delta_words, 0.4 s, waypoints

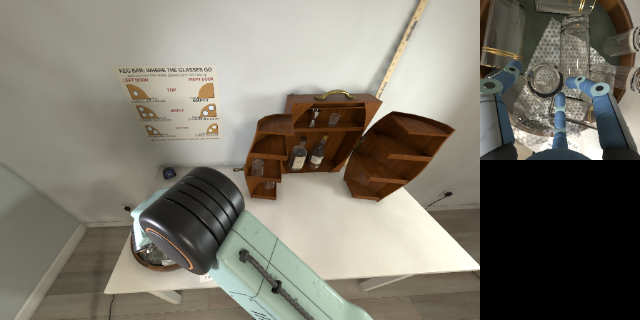R -301 694 291, -15 91 39, 89 -5 45, 57, tips 0 -72 147, 16 10 146, -16 10 147. Base. Head -3 43. Camera 784, 0 68 73, 100 0 0

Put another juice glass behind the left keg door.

R left 1 down 6 away 3 tipaway 0 close 4t500506500i497498500m503498500 B500500500
